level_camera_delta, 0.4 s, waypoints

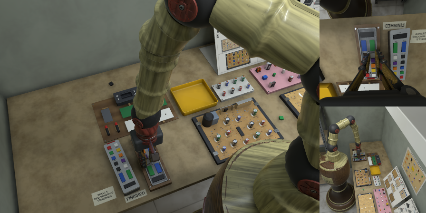R -27 912 449, -1 100 0, -93 0 -37, 15. Base. Camera 957, 1 80 60, 100 -2 0

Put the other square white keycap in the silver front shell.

R500503501500500500496 B500500500
